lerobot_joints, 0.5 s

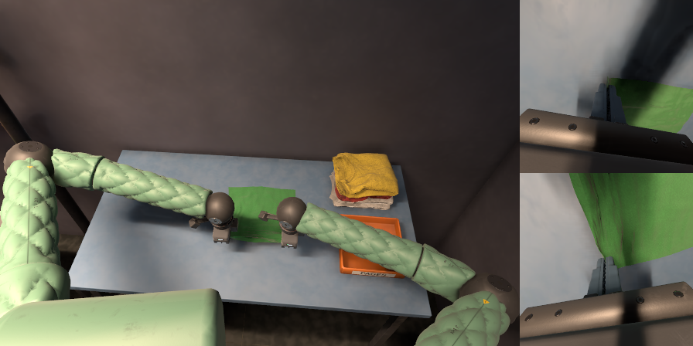R joints 67 37 -88 117 60 -84 -22, 646 -47 29, 14 3 -99, 97 21 14, 1. L joints 82 47 -108 125 63 -75 6, 601 153 29, 13 3 -99, 97 21 14, 2. Torso joints 682. Base. Camera 58 -144 1097, 60 20 -77, 30 -95 -1
{"right_j1.pos": 66.8, "right_j2.pos": 37.2, "right_j3.pos": -87.8, "right_j4.pos": 117.1, "right_j5.pos": 60.2, "right_j6.pos": -84.5, "right_j7.pos": -21.6, "right_grip.pos": 1, "left_j1.pos": 82.4, "left_j2.pos": 46.9, "left_j3.pos": -107.9, "left_j4.pos": 125.3, "left_j5.pos": 62.9, "left_j6.pos": -75.0, "left_j7.pos": 6.4, "left_grip.pos": 2, "t1.pos": 681.5, "forward.pos": 0.0, "left.pos": 0.0, "turn_left.pos": 0.0}

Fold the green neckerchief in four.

{"right_j1.pos": 66.1, "right_j2.pos": 38.8, "right_j3.pos": -89.3, "right_j4.pos": 122.6, "right_j5.pos": 58.5, "right_j6.pos": -85.3, "right_j7.pos": -17.6, "right_grip.pos": 0, "left_j1.pos": 82.0, "left_j2.pos": 47.2, "left_j3.pos": -109.4, "left_j4.pos": 130.2, "left_j5.pos": 60.5, "left_j6.pos": -76.3, "left_j7.pos": 11.2, "left_grip.pos": 5, "t1.pos": 680.8, "forward.pos": 0.0, "left.pos": 0.2, "turn_left.pos": 0.0}
